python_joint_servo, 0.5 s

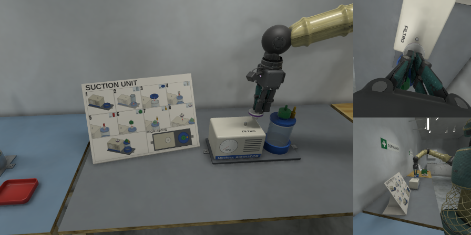R joints 128 52 46 115 106 70 -18, 663 -280 200, 0 0 -100, 94 -35 0, 7. Torso joints 601. Base. Camera 164 290 597, 77 -36 -54, -43 -90 -1
arm.servo_j([2.236, 0.906, 0.795, 2.015, 1.851, 1.213, -0.317])
arm.gripper.move(0.007)
torso.move(0.601)
base.move(0.000, 0.000, 0.000)

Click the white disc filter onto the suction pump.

arm.servo_j([2.204, 0.846, 0.812, 1.993, 1.862, 1.185, -0.286])
arm.gripper.move(0.000)
